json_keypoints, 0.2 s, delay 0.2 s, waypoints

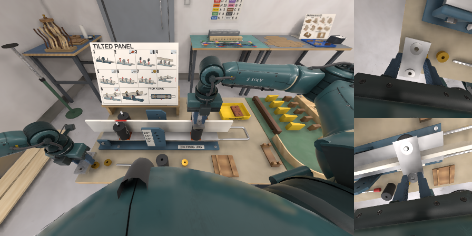R 378 -186 185, 2 0 -100, -26 -97 0, 21. L 390 308 53, 1 0 -100, -26 -97 0, 48. Base. Head -15 49. Camera 105 -20 549, 64 -17 -75, -26 -97 0
{"right": {"points": [376.4, -185.8, 305.2, 383.8, -165.7, 185.3, 372.9, -205.7, 185.1]}, "left": {"points": [389.5, 308.6, 172.5, 381.6, 275.7, 52.5, 399.2, 341.0, 52.5]}, "base": [0.0, 0.0, 0.000], "head": [-0.260, 0.851]}

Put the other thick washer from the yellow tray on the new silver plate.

{"right": {"points": [377.9, -186.5, 301.2, 382.7, -169.9, 181.4, 374.1, -201.6, 181.1]}, "left": {"points": [389.7, 308.2, 173.0, 384.5, 283.6, 53.0, 397.3, 332.1, 53.0]}, "base": [0.1, 0.1, 0.000], "head": [-0.253, 0.845]}
